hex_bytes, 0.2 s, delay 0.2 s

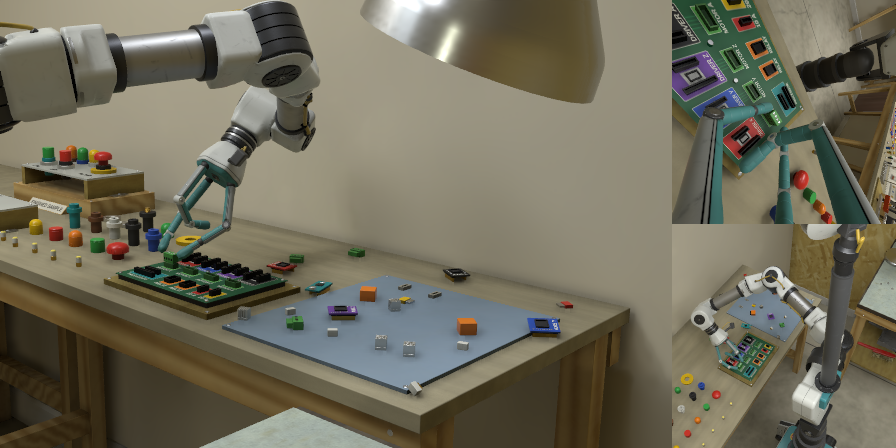R -274 363 1445, -49 73 -49, -87 -40 28, 53, tips 0 -27 200, -38 -22 123, -23 14 200. Base. Camera 418, 0 22 98, 100 -2 0

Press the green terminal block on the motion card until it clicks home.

81583E852A2966D521B30800800800800800800800800800800800800
